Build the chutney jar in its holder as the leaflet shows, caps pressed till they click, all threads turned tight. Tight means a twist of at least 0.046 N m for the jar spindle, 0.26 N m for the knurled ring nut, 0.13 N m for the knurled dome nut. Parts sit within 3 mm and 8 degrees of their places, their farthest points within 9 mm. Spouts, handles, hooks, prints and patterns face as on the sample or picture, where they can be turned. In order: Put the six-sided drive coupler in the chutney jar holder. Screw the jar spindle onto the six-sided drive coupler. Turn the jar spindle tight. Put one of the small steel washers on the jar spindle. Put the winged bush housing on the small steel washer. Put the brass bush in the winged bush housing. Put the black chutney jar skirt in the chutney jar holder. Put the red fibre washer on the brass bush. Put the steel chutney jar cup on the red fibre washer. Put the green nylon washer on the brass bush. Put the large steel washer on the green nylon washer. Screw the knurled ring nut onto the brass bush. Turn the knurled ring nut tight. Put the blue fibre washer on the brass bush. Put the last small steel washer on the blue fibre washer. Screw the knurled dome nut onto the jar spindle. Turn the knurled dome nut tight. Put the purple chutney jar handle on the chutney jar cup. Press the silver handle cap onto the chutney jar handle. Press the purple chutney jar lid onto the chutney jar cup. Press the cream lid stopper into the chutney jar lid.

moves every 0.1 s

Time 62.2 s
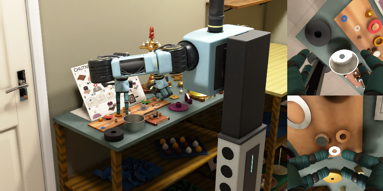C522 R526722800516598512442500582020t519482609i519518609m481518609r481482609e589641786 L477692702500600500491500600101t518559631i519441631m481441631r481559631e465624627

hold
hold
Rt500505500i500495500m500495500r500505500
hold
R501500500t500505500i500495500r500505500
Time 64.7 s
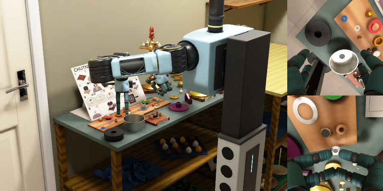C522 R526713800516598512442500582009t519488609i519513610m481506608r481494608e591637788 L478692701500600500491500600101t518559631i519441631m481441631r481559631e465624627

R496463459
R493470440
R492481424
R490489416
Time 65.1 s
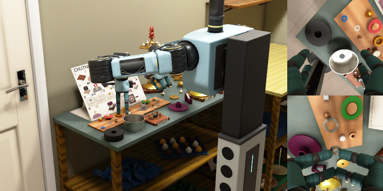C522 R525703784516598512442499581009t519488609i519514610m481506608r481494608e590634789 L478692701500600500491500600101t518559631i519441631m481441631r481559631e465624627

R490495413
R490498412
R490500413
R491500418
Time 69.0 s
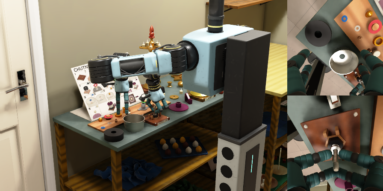C522 R520715738516598513442499582009t519488609i519513610m481506608r481494608e571644774 L477692701500600500491500600101t518559631i519441631m481441631r481559631e465624627

R501507500
R501506500
hold
hold
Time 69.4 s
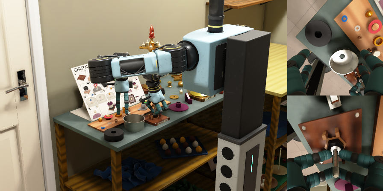C522 R520717738516598513442499582009t519488609i519513609m481506608r481494608e571645774 L478692701500600500491500600101t518559631i519441631m481441631r481559631e465624627

R501499500
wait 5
Rt500502499i500496498m500498499r500502499
Rt500501500i500499500m500499500r500501500
Rt500498500i500502500m500502500r500498500
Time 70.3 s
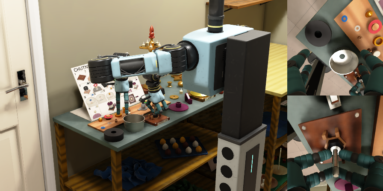C522 R519717738516598513442499582010t519488610i519513610m481507608r481494609e571645774 L477692701500600500491500600101t518559631i519441631m481441631r481559631e465624627

Rt500496500i500504500m500504500r500496500
Rt500494500i500506500m500508500r500491500
Rt500497499i500502499m500508500
Rr500493500
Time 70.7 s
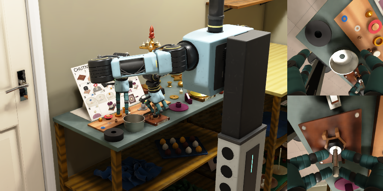C522 R519717738516598513442499582019t519483609i519518609m481514608r481486609e571645774 L477692701500600500491500600101t518559631i519441631m481441631r481559631e465624627

Ri500499500m500503501
R502498500r500498500
R502496500
R501489500
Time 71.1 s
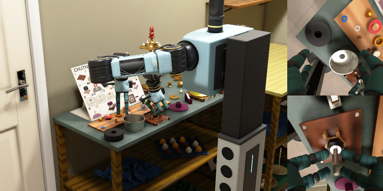C522 R520716738516598513442499582018t519483609i519517609m481516609r481483609e571645774 L477692701500600500491500600101t518559631i519441631m481441631r481559631e465624627

R501479500
R501470500
R502464500
R500464502500501500500t500492501i500508500m500509500r500491501
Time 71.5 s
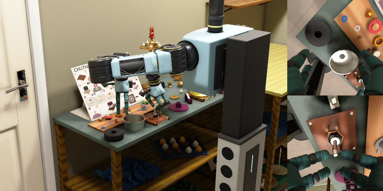C522 R520707738515598513442498582018t519483609i519517609m481517609r481483609e571641776 L477692701500600500491500600101t518559631i519441631m481441631r481559631e465624627

R497472509500502500500
R491482520500504500500
R483494538499507499500r500497500
R476506553499509499500
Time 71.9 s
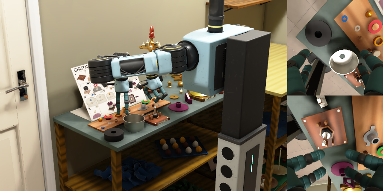C522 R516701745516598511446499584033t519475610i519524609m481525609r481475610e572638778 L477692701500600500491500600101t518559631i519441631m481441631r481559631e465624627

R471520564499511499500
R472528563500511500500
R478529552500509501500
R485523536501506501500
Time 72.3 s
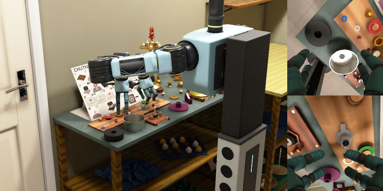C522 R507709763519598508456501590033t519475610i519525609m481525609r481475610e570639776 L477692701500600500491500600101t518559631i519441631m481441631r481559631e465624627

R493515520
hold
hold
R501500501
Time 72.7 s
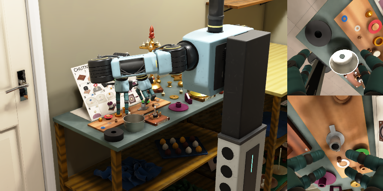C522 R505712766519598509458500591033t519475610i519525609m481525609r481475610e569640774 L477692701500600500491500600101t518559631i519441631m481441631r481559631e465624627

hold
hold
R500502500
R500505499500500501500
R500511499
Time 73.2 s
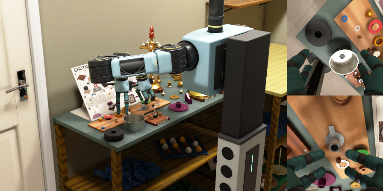C522 R505713766518598509458500591033t519475610i519525609m481525609r481475610e569640774 L477692701500600500491500600101t518559631i519441631m481441631r481559631e465624627

R500516499
R501517500
R501515500
R502510500
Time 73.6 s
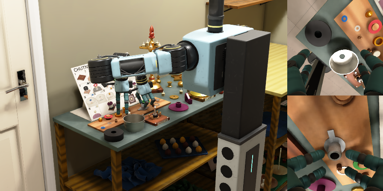C522 R505718766518598509458500591033t519475610i519525609m481525609r481475610e568642772 L477692701500600500491500600101t518559631i519441631m481441631r481559631e465624627

hold
hold
Rt500503500i500497500m500497500r500503500
Rt500504500
R501499500t500502498i500496498m500496498r500504498
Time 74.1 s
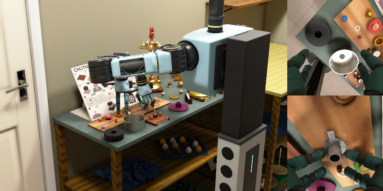C522 R505719766518598509458500591029t519478610i519523609m481523609r481477609e568643772 L477692701500600500491500600101t518559631i519441631m481441631r481559631e465624627

Rt500505500i500495500m500495500r500505500
Rt500505500i500495500m500495500r500505500
Ri500495500r500505500
Ri500498500r500502500
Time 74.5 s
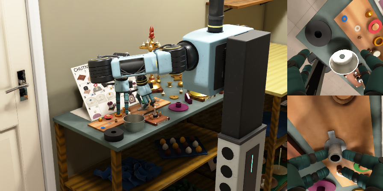C522 R505719766518598509458500591020t519482609i519518609m481518609r481482609e568643772 L477692701500600500491500600101t518559631i519441631m481441631r481559631e465624627

Rt500501498i500497498m500498498r500502498
Rt500503497i500495496m500496497r500504497
Rt500504497i500493495m500494496r500506496
hold
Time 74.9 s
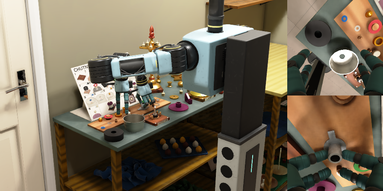C522 R505719766518598509458500591019t519483608i519517608m481515606r481486606e568643772 L477692701500600500491500600101t518559631i519441631m481441631r481559631e465624627

Rt500505498i500493497
Rm500498500
Rt500505498i500493497r500501500
Ri500492496
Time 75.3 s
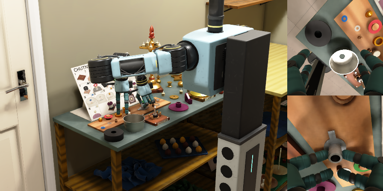C522 R505719766518598509458500591018t519483608i519517609m481511605r481489605e568643772 L477692701500600500491500600101t518559631i519441631m481441631r481559631e465624627

hold
hold
R501498500
R501495500
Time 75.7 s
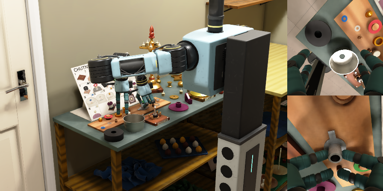C522 R505719766518598509458500591018t519483608i519517609m481511605r481489605e568642772 L477692701500600500491500600101t518559631i519441631m481441631r481559631e465624627

R501491500
R502486499
R504477495500499500500
R508468488500498500500
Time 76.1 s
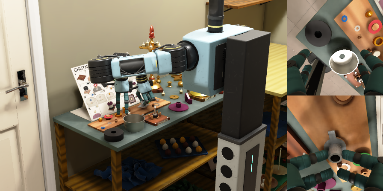C522 R505714766518598509457500590018t519483608i519517609m481511605r481489605e568641773 L477692701500600500491500600101t518559631i519441631m481441631r481559631e465624627

R515461470500495500500
R523458454500491500500
R530460439500488500500
R533466434500487499500e503496504
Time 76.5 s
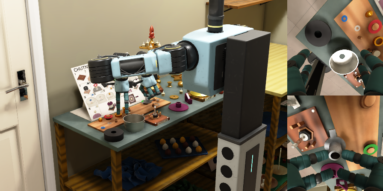C522 R512702752516598511449499586018t519483608i519517609m481511605r481489605e571637778 L478692701500600500491500600101t518559631i519441631m481441631r481559631e465624627

R530477442499489499500
R523489456499492499500
R514502473
R508510487
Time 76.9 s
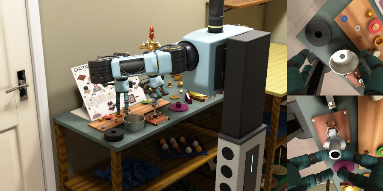C522 R518698738515598512441499581018t519483608i519517609m481511605r481489605e571637778 L477692701500600500491500600101t518559631i519441631m481441631r481559631e465624627

R504510495
hold
hold
hold
R501500500
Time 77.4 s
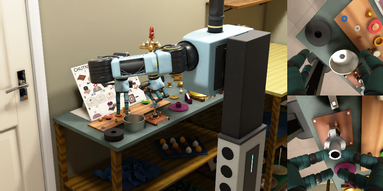C522 R519700738516598512441500581018t519483608i519517609m481511605r481489605e571638777 L477692701500600500491500600101t518559631i519441631m481441631r481559631e465624627

hold
R501501500500499500500
R501503500500497500500
R502505500500495500500
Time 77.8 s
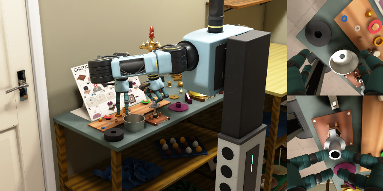C522 R519701738516598512440500580018t519483608i519517609m481511605r481489605e571638777 L477692701500600500491500600101t518559631i519441631m481441631r481559631e465624627

R502506500500495500500
R502507500
R501507500
R501507500500499501500
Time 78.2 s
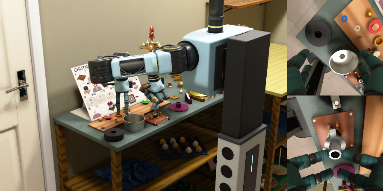C522 R519703738515598512437500578018t519483608i519517609m481511605r481489605e571639777 L477692701500600500491500600101t518559631i519441631m481441631r481559631e465624627

R501507500
R501507500
R502508500
R501508500
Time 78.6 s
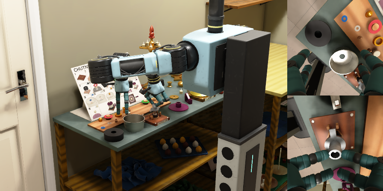C522 R519706738515598512437500577018t519483608i519517609m481511605r481489605e571640776 L477692701500600500491500600101t518559631i519441631m481441631r481559631e465624627

R501508500
R501507500
R501507500
R502507500
